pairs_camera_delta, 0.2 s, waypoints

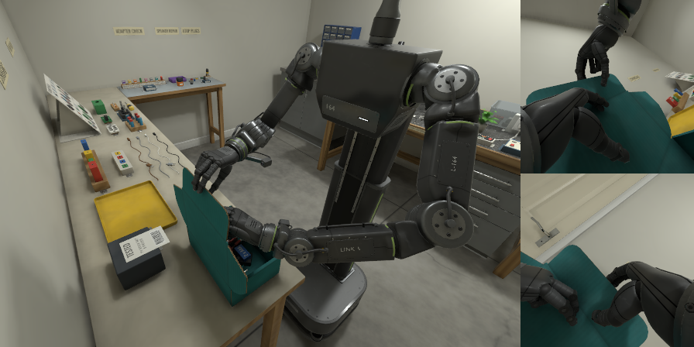R -126 36 547, -49 87 -5, -29 -22 -93, 41, tips 13 13 104, 20 68 105, 6 66 105, -8 34 55, -18 32 50. L -105 128 586, -86 26 43, 45 80 40, 75, tips 13 4 105, 20 -83 105, 6 -83 105, -8 -34 56, -18 -33 50. Base. Camera 627, 4 -82 -57

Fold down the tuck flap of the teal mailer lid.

R: position x=+15 y=+1 z=+15 rotation rx=-0.6 ry=-0.6 rz=+0.0 grip=-1 thumb thumb_x=+0 thumb_y=+0 thumb_z=+0 index index_x=+0 index_y=-2 index_z=+0 middle middle_x=+0 middle_y=+0 middle_z=+0 little little_x=+0 little_y=+1 little_z=+0 | L: position x=-1 y=+1 z=+0 rotation rx=+0.0 ry=+0.0 rz=-0.2 grip=+1 thumb thumb_x=+0 thumb_y=+1 thumb_z=+0 index index_x=+0 index_y=+0 index_z=+0 middle middle_x=-1 middle_y=-1 middle_z=+0 ring ring_x=+0 ring_y=+0 ring_z=+0 little little_x=+0 little_y=+0 little_z=+1 | base forward=+0 left=+0 turn_left=+0.0
